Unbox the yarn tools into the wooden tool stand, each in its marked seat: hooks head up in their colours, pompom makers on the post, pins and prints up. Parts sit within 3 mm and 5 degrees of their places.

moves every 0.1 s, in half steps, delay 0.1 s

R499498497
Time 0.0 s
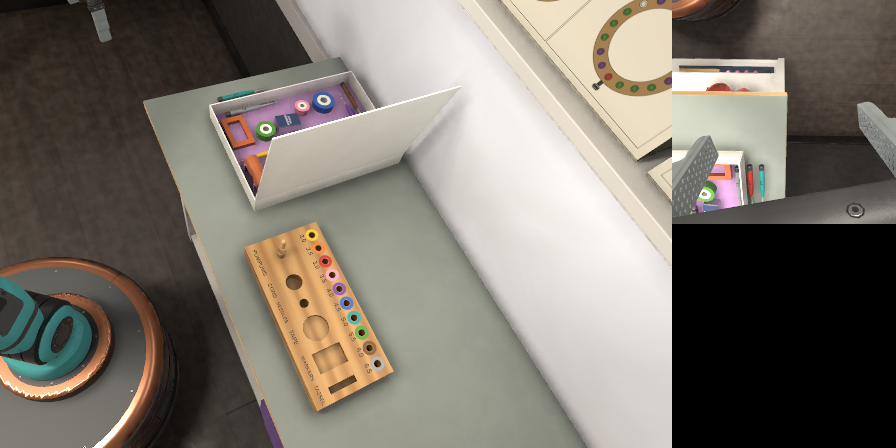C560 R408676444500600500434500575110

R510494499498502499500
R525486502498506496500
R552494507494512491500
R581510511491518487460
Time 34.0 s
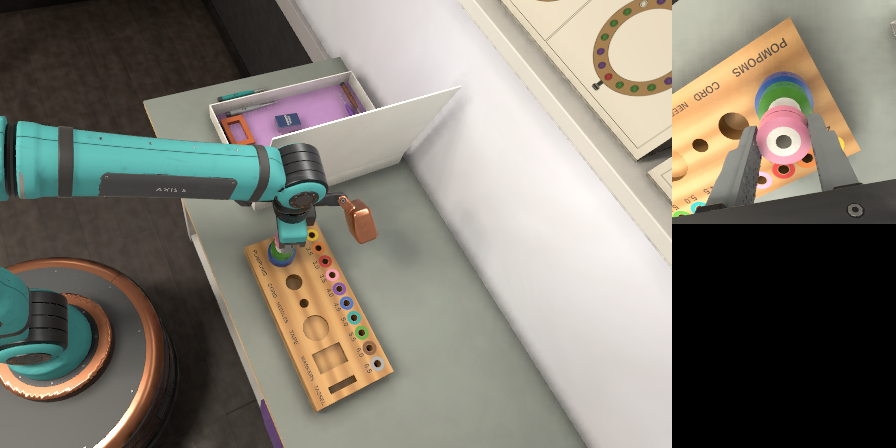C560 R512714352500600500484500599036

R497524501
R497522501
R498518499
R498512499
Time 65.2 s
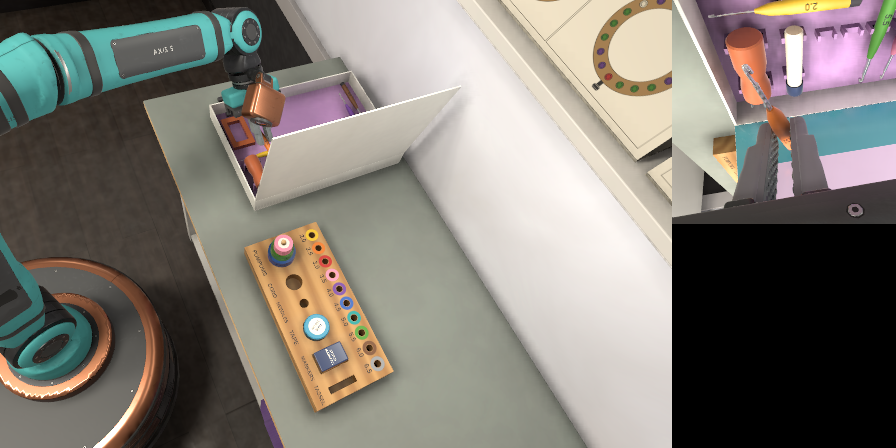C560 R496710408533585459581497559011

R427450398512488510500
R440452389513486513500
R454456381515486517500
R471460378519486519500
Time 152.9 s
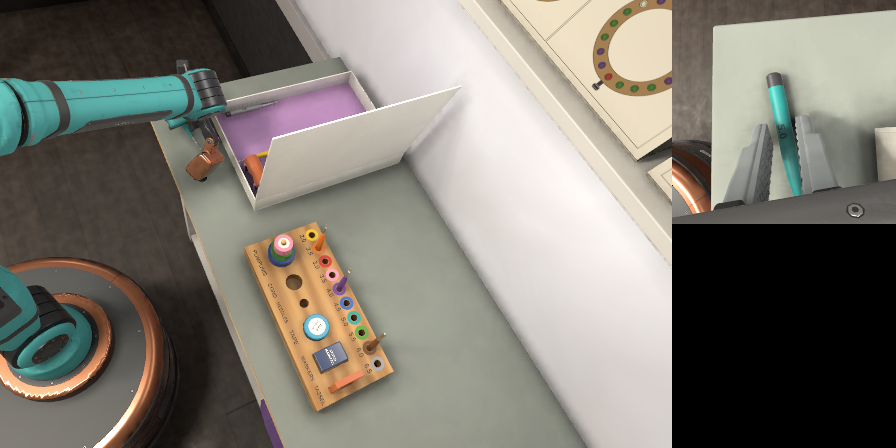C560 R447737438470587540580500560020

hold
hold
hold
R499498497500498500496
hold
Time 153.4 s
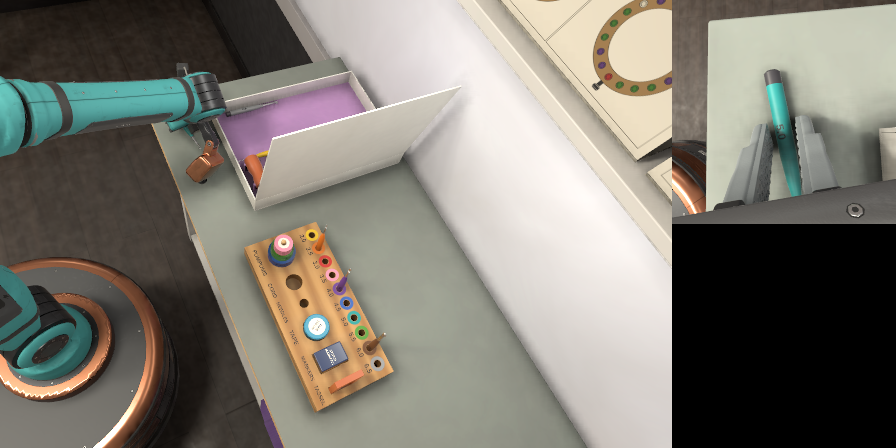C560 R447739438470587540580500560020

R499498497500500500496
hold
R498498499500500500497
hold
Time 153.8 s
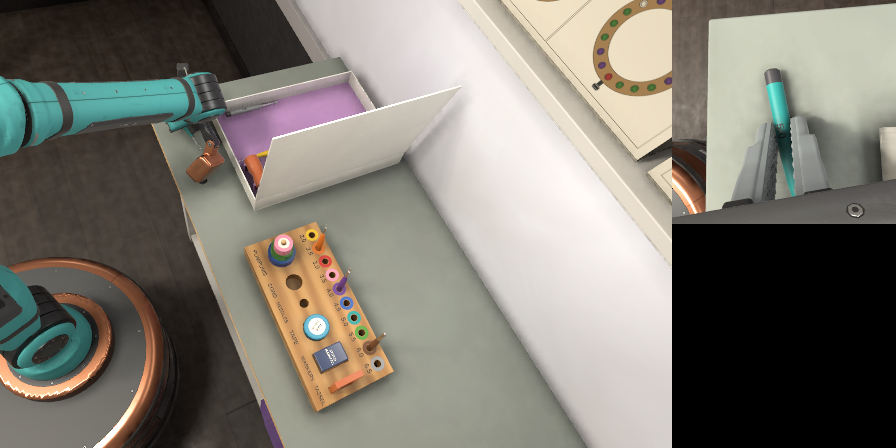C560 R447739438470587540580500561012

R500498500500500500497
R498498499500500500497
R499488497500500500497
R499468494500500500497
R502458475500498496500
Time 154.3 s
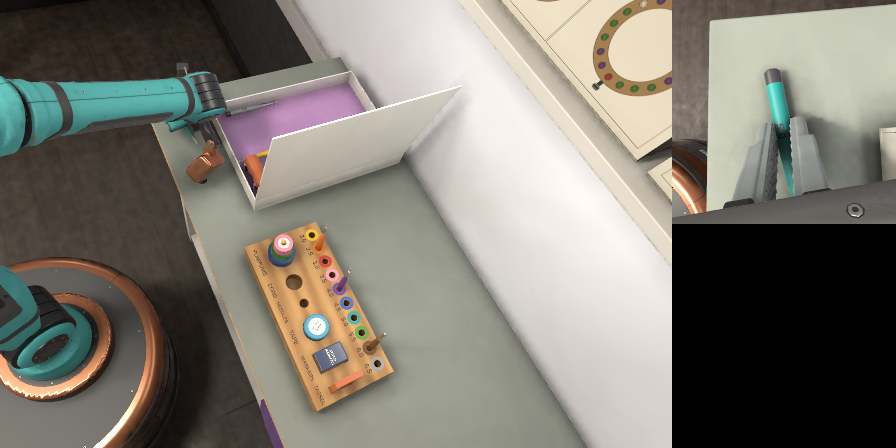C560 R447738438469587540579500561012

R507460440504492486500
R513470407506486475500
R522476386507482467500
R529478379506480461500
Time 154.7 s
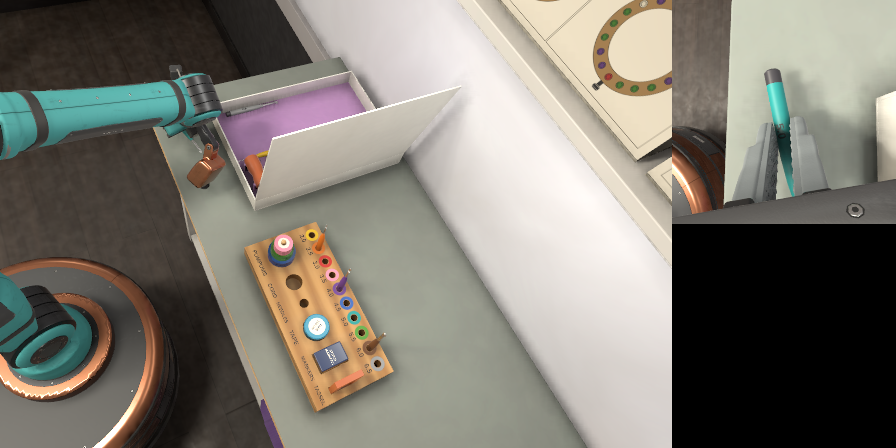C560 R448732428475588540576492565012

R537476377505478458500
R543474376503478457500
R548472374503476457500
R554472376502476456500
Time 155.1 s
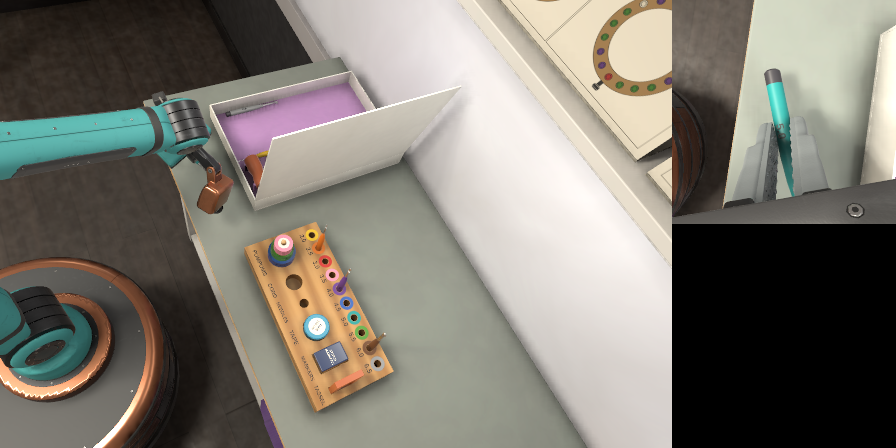C560 R455728407491590542563473573012

R559472376500476455500
R562472378497478456500
R567470379497478456500
R572470382497478456500
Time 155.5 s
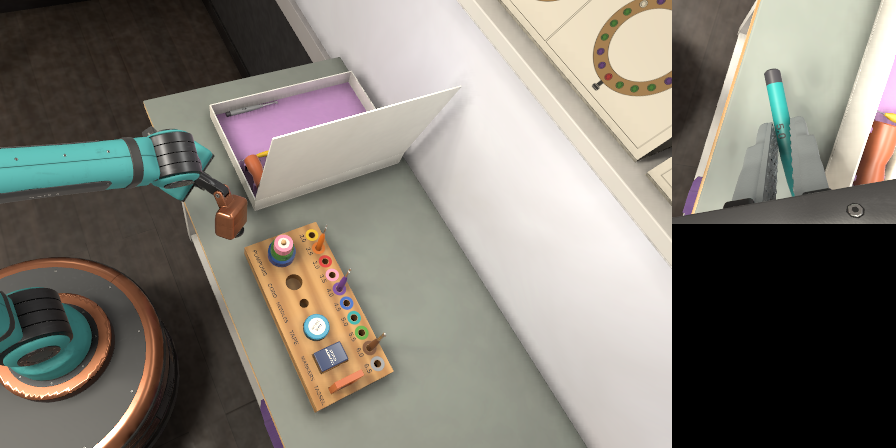C560 R465724387507590543543459580012

R576472382494478456500
R579472385493478455500
R585472388491478454500
R588472390491478454500
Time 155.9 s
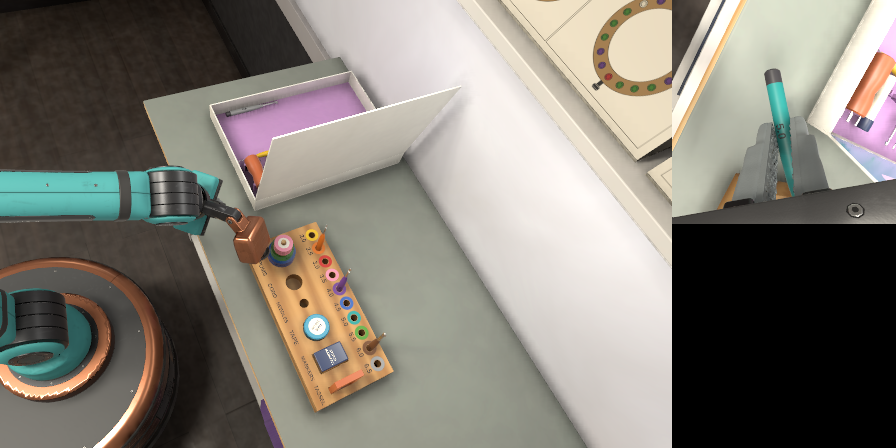C560 R478719368524587543520452585012

R591474392490480456500
R596478395490480456500
R600480400487482457500
R604482405485482455500
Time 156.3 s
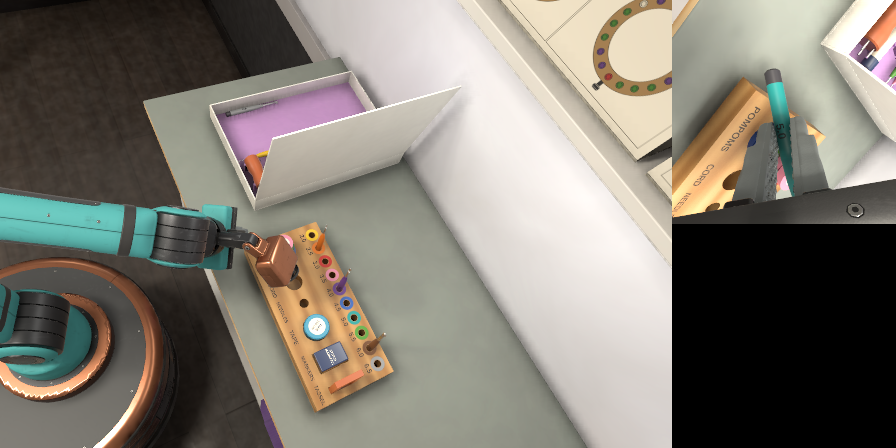C560 R494715351540581543497454589012

R608482407485482455500
R612486412485482455500
R615490419483484456500
R618494425483484456500
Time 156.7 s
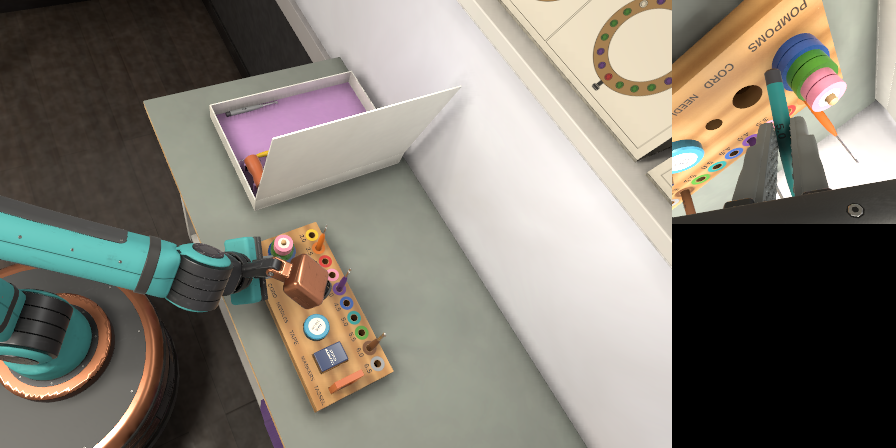C560 R512713336554572543476464590012

R622498430481486455500
R624504438481486455500
R624510445480488457500
R616514457482490461500
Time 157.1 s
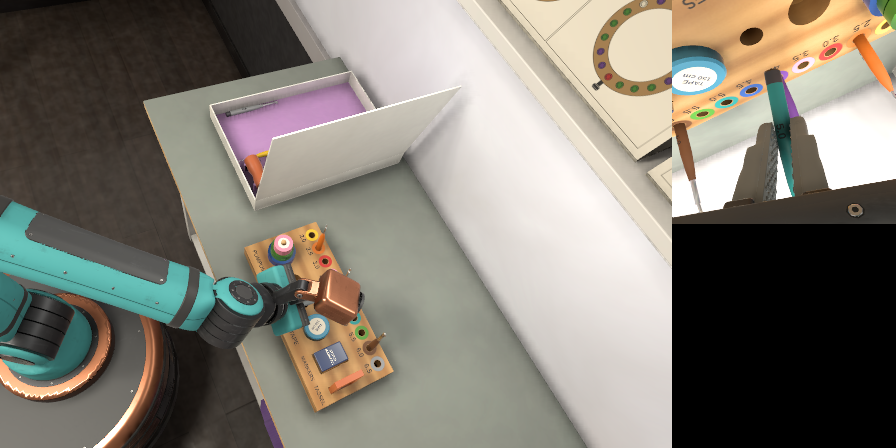C560 R532713325567561541461482590012

R602518469484492466500
R578520481486494473500
R553522491
R529520495
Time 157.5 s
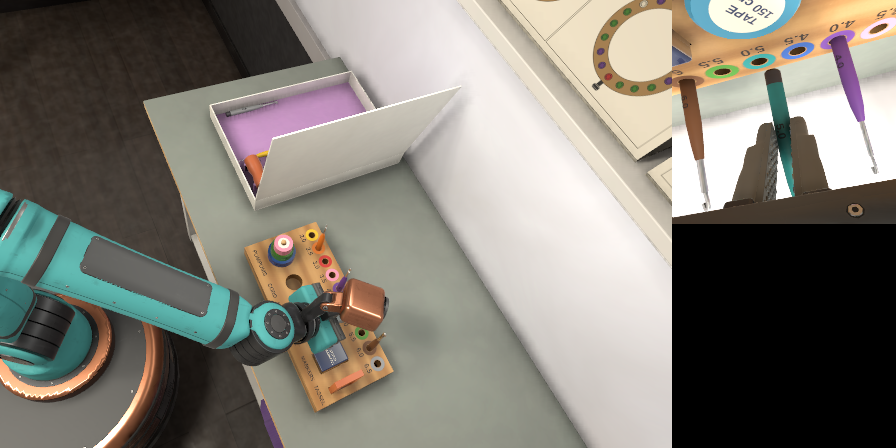C560 R549716320576552540454498589012

hold
R503504499
hold
hold
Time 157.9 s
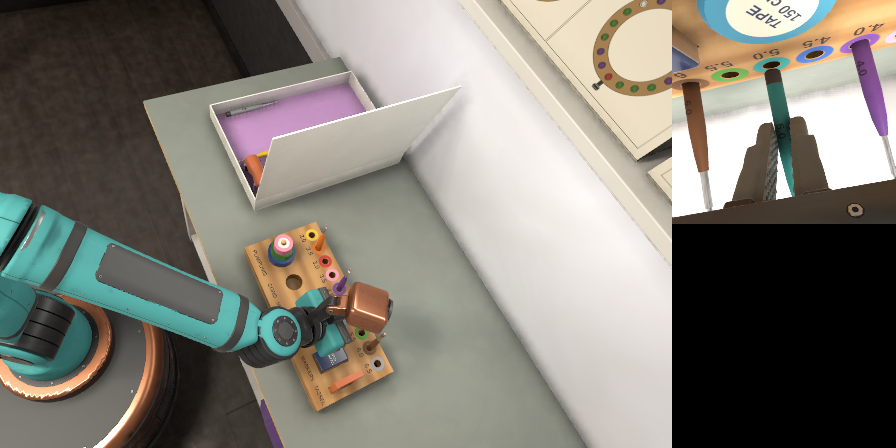C560 R552718320577550540454500589012

hold
hold
R496498502
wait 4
R496498500
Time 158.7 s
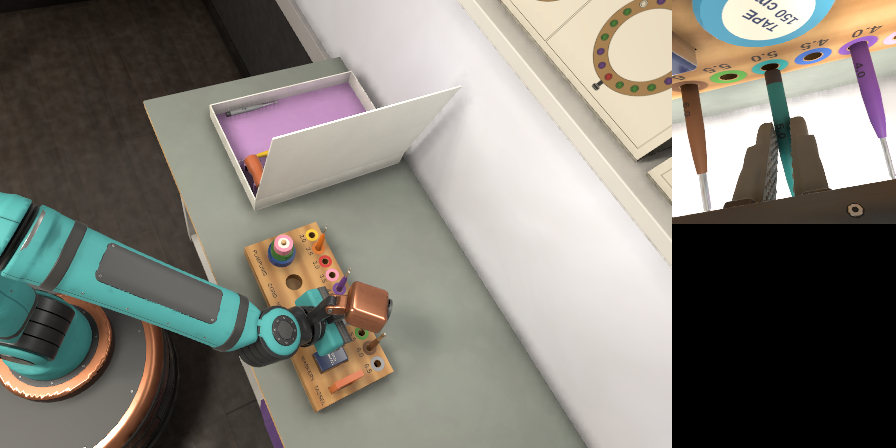C560 R552719320577550540454499589012

R496498500499500497500
R496502500
R496506500
R497510501
R498510499
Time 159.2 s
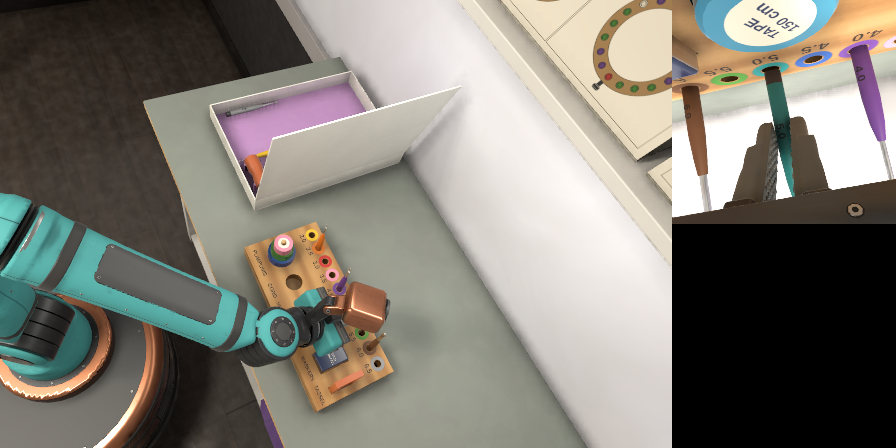C560 R551719320577550540454500589012

R497510501
R497510501
R497510501
R498512499
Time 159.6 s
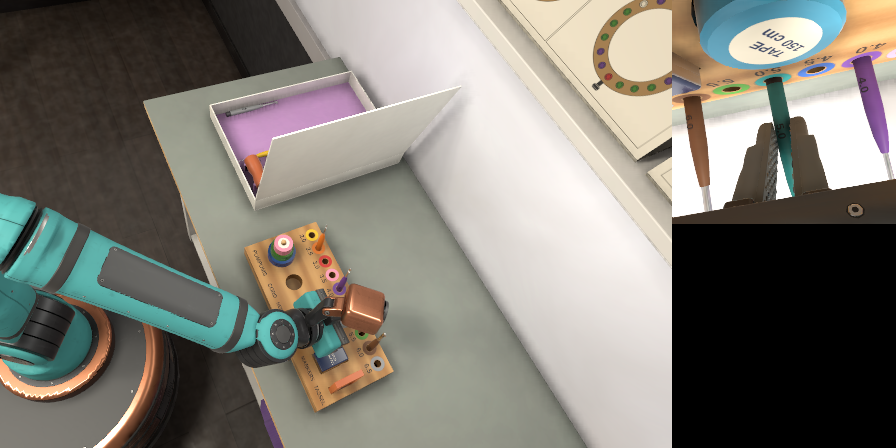C560 R551722320577550540454500589012

R497512501
R497512501
R497510501
R498510499
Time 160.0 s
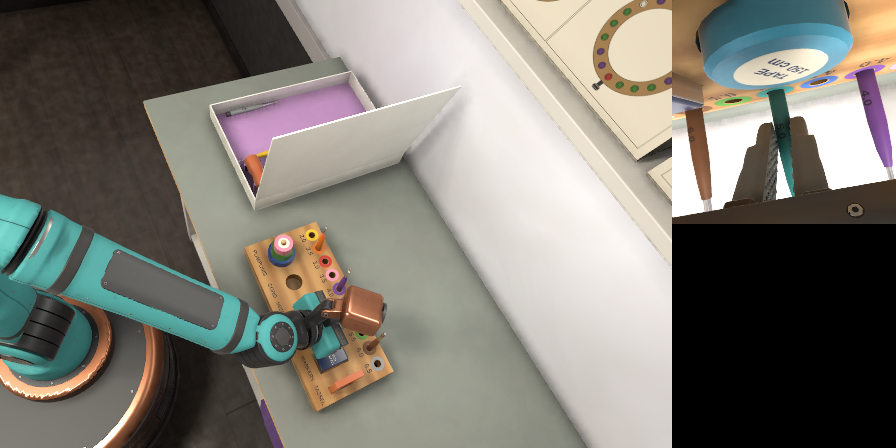C560 R551724320577550540454500589012

R498510499
R497508501
R497504501
hold
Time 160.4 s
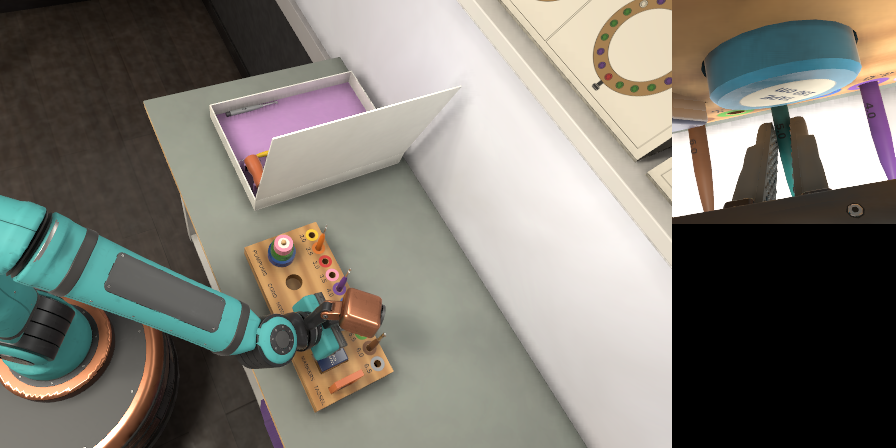C560 R551726320577550540454500589012

hold
R497498501500500500508
hold
hold
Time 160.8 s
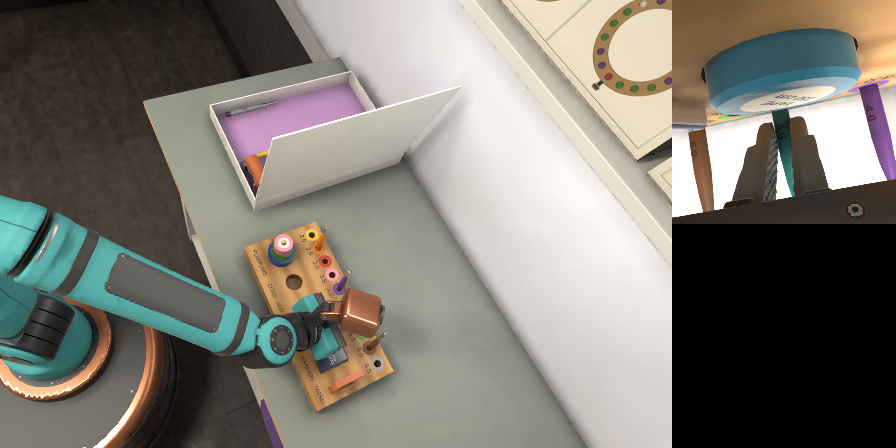C560 R551727320577550540454500589012

hold
R494496499
R482486491
R463474484
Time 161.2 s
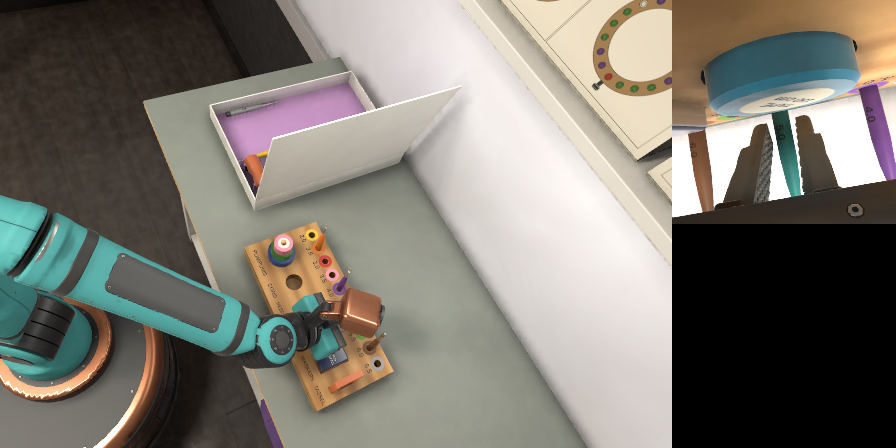C560 R551727320577550540454500589020

R433458482499500502500
R409448488498500503500
R391440507499498506500
R383438528496498510500
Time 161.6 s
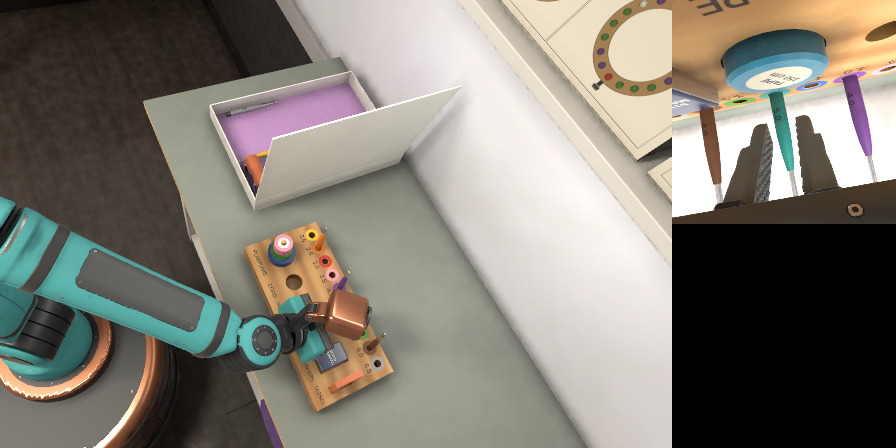C560 R542721318577550539454500589020

R382444549495498511500
R384446564495500511500
R390450577497500512500
R395454588497500512500
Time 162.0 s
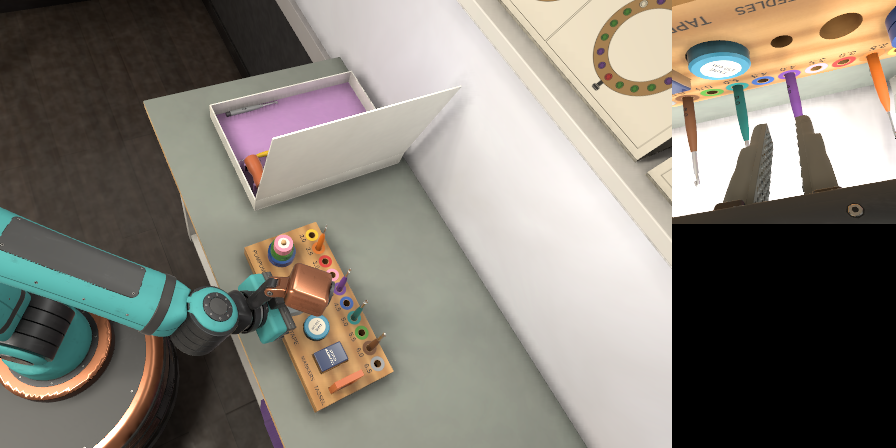C560 R523712324574555539454500589020

R401456594495498511500
R406460601496498510496
R410464606496498510500
R417468611499498509496
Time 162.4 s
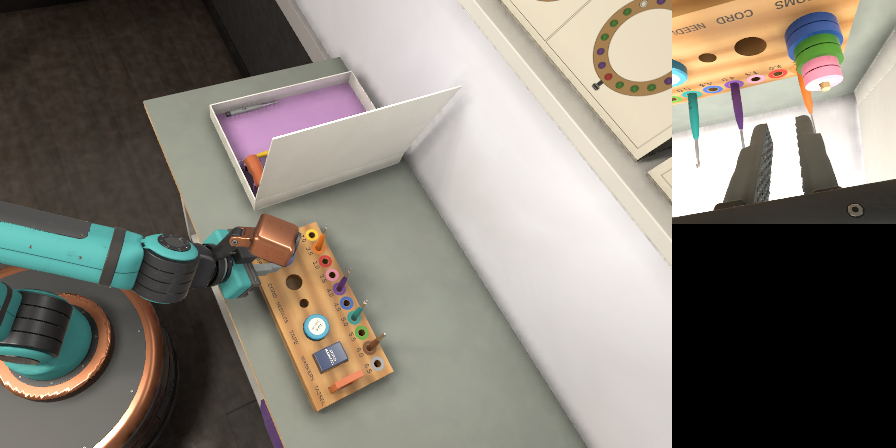C560 R506705340570561537454499589016

R424472610500498507500
R434476610500498507497
R441482609499500506500
R445486610497500508497
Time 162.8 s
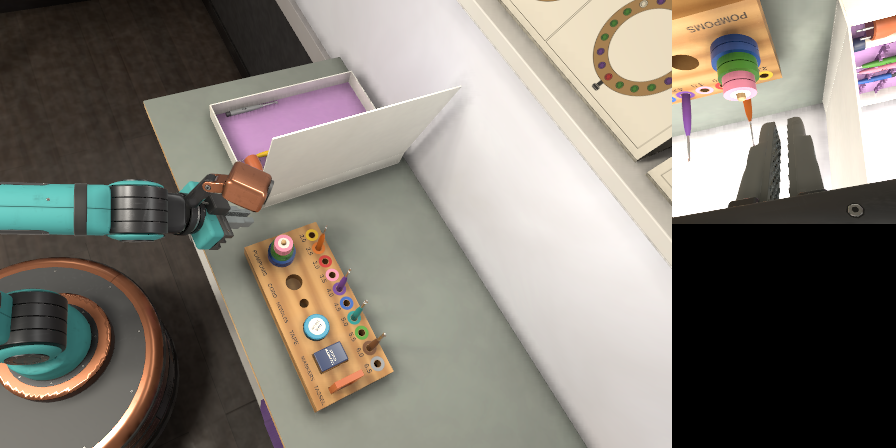C560 R492700358567565537453498588008

R449490612496500510500
R452494614493500515500
R454500618490500520500
R457506624484500525500
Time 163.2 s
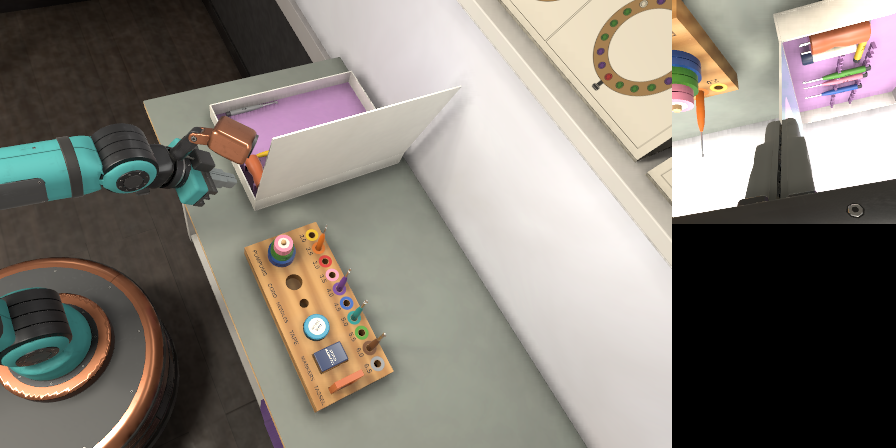C560 R483698376564569534454498589000

R459512630481500530500
R463518635478502536500
R464522636476502539500
R469528636473504540500
